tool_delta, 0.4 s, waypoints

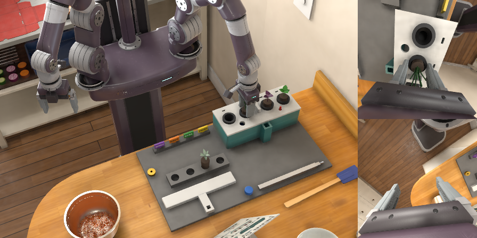R -469 1258 1100, 0 100 0, 100 0 -4, 94. L 186 1388 1184, 2 100 -3, -39 4 92, 46. Base. Camera 1519, -4 77 64, 100 5 0

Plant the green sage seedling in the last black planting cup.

R500500500 L500499485500500500501 B500500500
